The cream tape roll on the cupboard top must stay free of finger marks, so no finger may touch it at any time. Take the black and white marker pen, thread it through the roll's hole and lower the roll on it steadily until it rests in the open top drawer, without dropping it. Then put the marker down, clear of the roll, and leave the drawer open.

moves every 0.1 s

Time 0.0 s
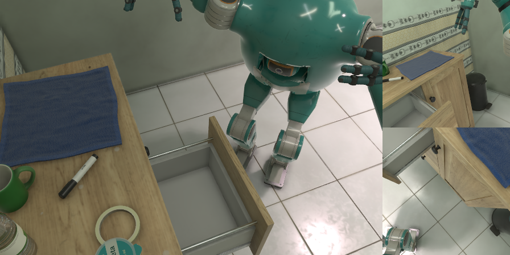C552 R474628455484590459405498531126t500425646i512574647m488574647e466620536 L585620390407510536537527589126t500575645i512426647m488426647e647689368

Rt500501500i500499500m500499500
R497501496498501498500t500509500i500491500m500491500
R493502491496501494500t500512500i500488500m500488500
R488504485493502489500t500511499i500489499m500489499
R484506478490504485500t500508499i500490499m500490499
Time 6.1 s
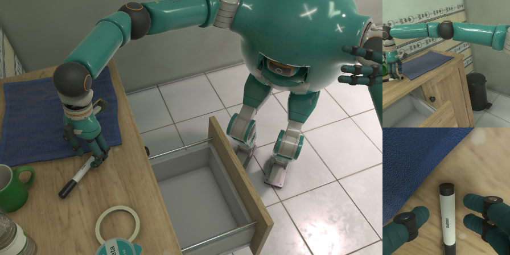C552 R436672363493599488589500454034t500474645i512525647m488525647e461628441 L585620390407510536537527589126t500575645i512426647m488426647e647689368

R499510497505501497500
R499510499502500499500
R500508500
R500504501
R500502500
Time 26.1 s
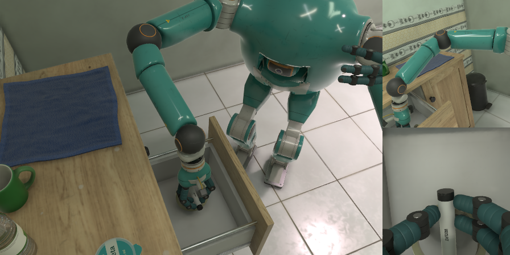C552 R504715354509597480406502466012t500486646i512514646m488515646e469637430 L585620390407510536537527589126t500575645i512426647m488426647e647689367

R496516505499500499500e496505503
R497516506497500498500e492507507
R497515507495500497500t500509496i500494499e490506509
R498509505494500498500
R499505504494500498500
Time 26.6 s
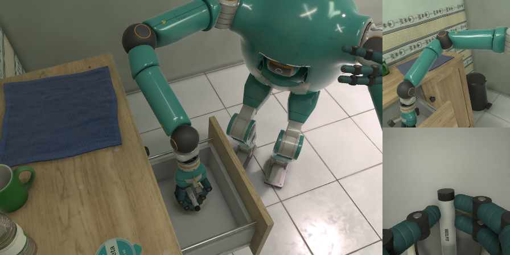C552 R503722356512595472406502466012t500486646i512515647m488515646e465639434 L585620390407510536537527589126t500575645i512426647m488426647e647689368

R500501501494500498500
R500499500494500497500
R501496499494500497500
R501494497493500497500
R502494496492500497500
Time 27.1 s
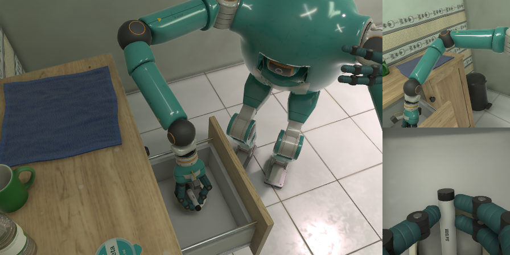C552 R503720355517590461406503466012t500486646i512515647m488515646e461639439 L585620390407510536537527589126t500575645i512426647m488426647e647689368

R502494496492500497500
R503494495493499497500
R503494493494500497500
R502496494495500498500
R502497496496500499500
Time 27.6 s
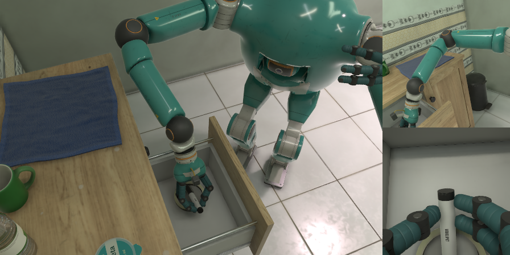C552 R504717352521584450406503465012t500486646i512515647m488515646e459640442 L585620390407510536537527589126t500575645i512426647m488426647e647689368

hold
hold
hold
R501493498502500501500
R501484495505500502500
R503472492508500504500
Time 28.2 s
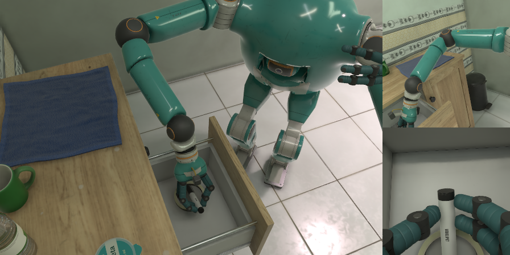C552 R505714351520586452406502465012t500486646i512515647m488515646e460638441 L585620390407510536537527589126t500575645i512426647m488426647e647689368

R504465492511500506500e517479483
R506459493512498507500e519476483
R507456495511495507500e521477483
R509455499510491506500e520476487
R511453502509488506500
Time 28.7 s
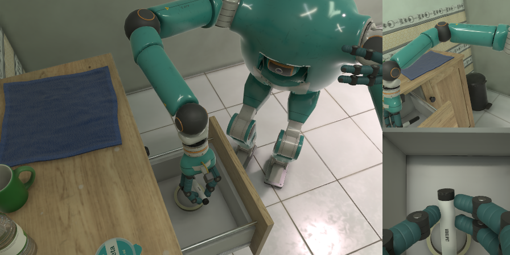C552 R508692349513595471409499458012t500486646i512515647m488515646e469626433 L585620390407510536537527589126t500575645i512426647m488426647e647689368

R512453505508486507500
R512452508507485507500
R510456509506484507500
R507461509505483506500
R500472507504483505500
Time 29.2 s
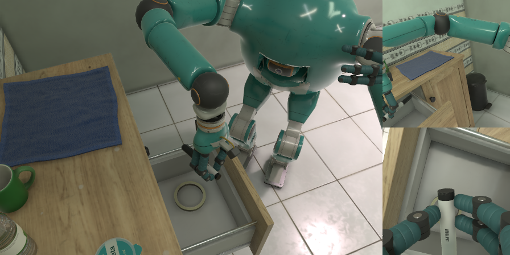C552 R514669354507599486426495433012t500486646i512515647m488515646e478616429 L585620390407510536537527589126t500575645i512426647m488426647e647689367

R492482506503483505500e504491502
R485492505501482504500e497496504
R481497504500481503500e491501507
R477501504500481502500e489504507
R477502505500481502500
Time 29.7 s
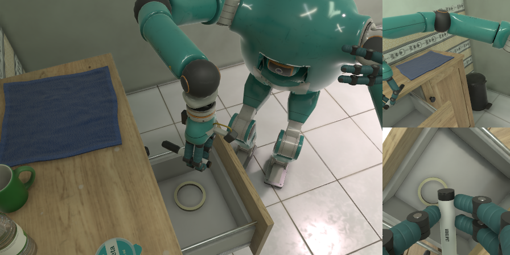C552 R506664356504599489453492412012t500486646i512515647m488515646e476615432 L585620390407510536537527589126t500575645i512426647m488426647e647689368

R476502506500482502500
R475501506500482502500
R473501506500481502500
R471501507499481502500
R470501507499481502500
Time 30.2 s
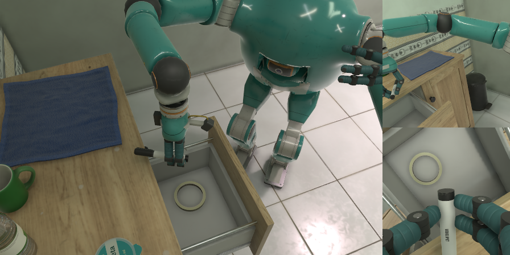C552 R491664360504599489486490401012t500486646i512515647m488515646e469618437 L585620390407510536537527589126t500575645i512426647m488426647e647689368

R470501507499481502500t500507497i500493498m500493497e488503512
R469501507499481501500e489502512
R467501507499481501500
R465502507499482501500
R464501507499481501500
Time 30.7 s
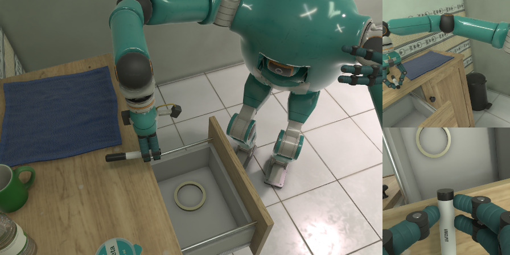C552 R474665363506599488521487403012t500486646i512514647m488514646e462621444 L585620390407510536537527589126t500575645i512426647m488426647e647689368

R463501507499481501500
R463501506498481501500
R462502504499482501500
R463504504501483502500e501504497
R469509502504485502500e507503489
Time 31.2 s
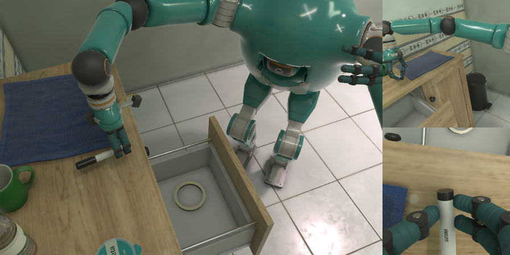C552 R456666366509599488550485415012t500486646i512514647m488514646e460624445 L585620390407510536537527589126t500575645i512426647m488426647e647689368

R477513501506489503500
R488517500508494503500
R497517499509498503500
R501515498506500503500
R501511499503500503500
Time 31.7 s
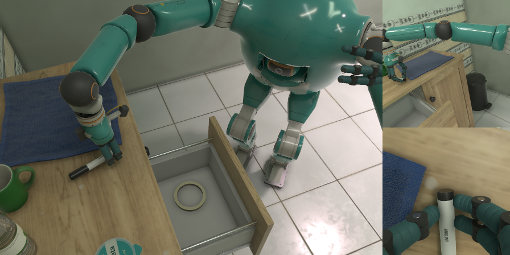C552 R448675367505600502562498421012t500486646i512514647m488514646e465628437 L585620390407510536537527589126t500575645i512426647m488426647e647689368

R500506500
R500502500
hold
hold
Rt500504499i500497499m500497499
R500500500t500499500i500499500m500499500
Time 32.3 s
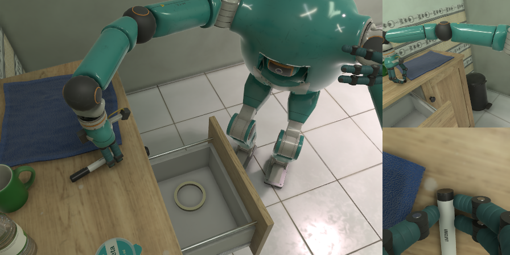C552 R448676367503600503562500421012t500485646i512514647m488515646e465628436 L585620390407510536537527589126t500575645i512426647m488426647e647689368

Rt500498500i500502500m500501500
R500500500t500498500i500503500m500503500
R500496500499500500500t500497500i500504500m500504500
R500490501498500501500t500492500i500508500m500508500
R502482503495500503500t500485500i500515500m500516501
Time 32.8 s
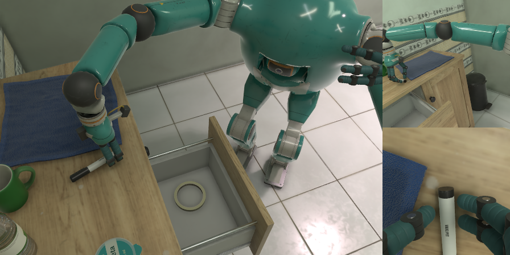C552 R447674367503600501562499421022t500480646i512519647m488519646e465627437 L585620390407510536537527589126t500575645i512426647m488426647e647689368

R504477505493501505500t500479500i500521500m500523501
R504471508491501506500t500481499i500520499m500520500
R505468510489500506500i500513499m500512499e486482532
R506468510489499506500
R506472509490499506500i500502500
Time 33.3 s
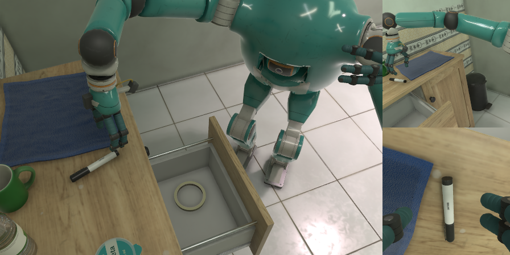C552 R450657371491598482562492422069t500457645i512542646m488543646e458619452 L585620390407510536537527589126t500575645i512426647m488426647e647689368

R504479506493500504500t500499500
R502486504496500503500
R501493502
R500498501499500500500
hold
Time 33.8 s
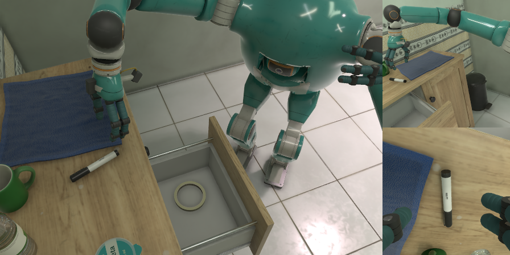C552 R451652373487596476562489423070t500456645i512543646m488543646e456617458 L585620390407510536537527589126t500575645i512426647m488426647e647689368

R500501500500500500500
hold
hold
R500500500
hold
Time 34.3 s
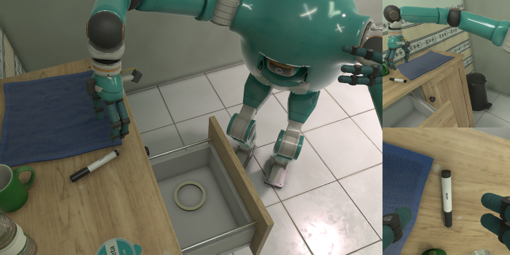C552 R451652373487596476562490423070t500456645i512543646m488543646e456617458 L585620390407510536537527589126t500575645i512426647m488426647e647689368

hold
hold
hold
hold
hold
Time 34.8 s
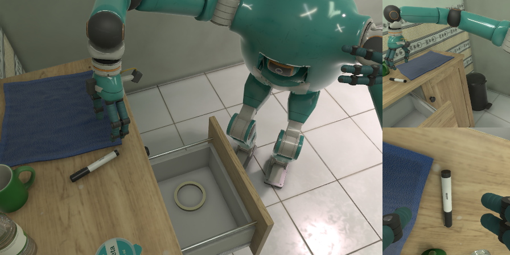C552 R451652373487596476562490423070t500456645i512543646m488543646e456617458 L585620390407510536537527589126t500575645i512426647m488426647e647689368

done
